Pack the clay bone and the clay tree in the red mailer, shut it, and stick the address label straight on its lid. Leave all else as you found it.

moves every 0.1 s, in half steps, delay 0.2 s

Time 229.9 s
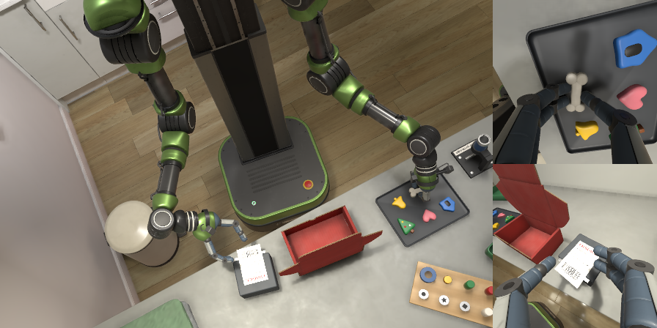C566 R427850324567557452441500419056t500463645i512536646m488536646e386821422 L571888375500600500517500401014t500518646i512487647m488485647e504820449

Lt500491497i500504498m500506499
Li500505498
Lm500505498
L498500501t500494498m500504498
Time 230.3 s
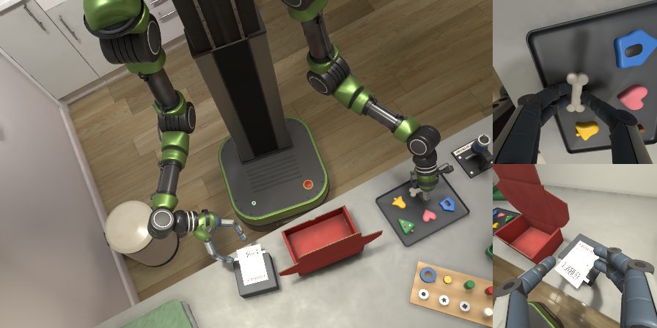C566 R427850324567557452441500419056t500463645i512536646m488536646e386821422 L571888375500600500517500401012t500516645i512488647m488486647e504820449

L498502501t500495499i500504499m500503499
hold
Lt500495498i500505498
hold
Lt500494498i500506498m500505499
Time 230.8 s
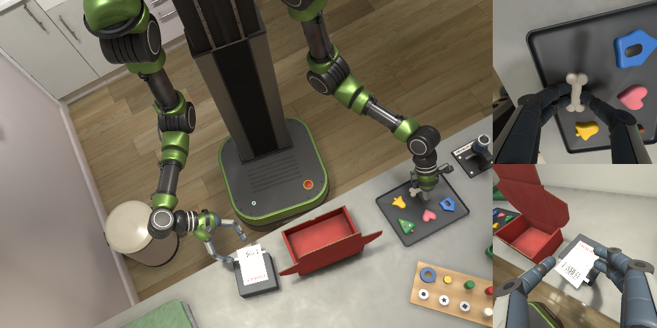C566 R427850324567557452441500419056t500463645i512536646m488536646e386821422 L571888375500600500517500401012t500516645i512488647m488487646e504820449

Lm500505498
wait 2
L498498501
L498492501
L498480501500504500500
L496466498500508497500
L488460494502520493500
L477462490505534486500
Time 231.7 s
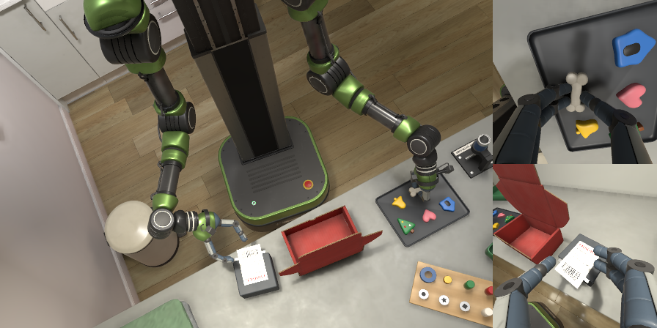C566 R427850324567557452441500419056t500463645i512536646m488536646e386821422 L571886374501600501515500401012t500516645i512487647m488487646e504820449

L468468484508550481500
L461472479510562477500
L459476476510570474500
L456478476512572473500
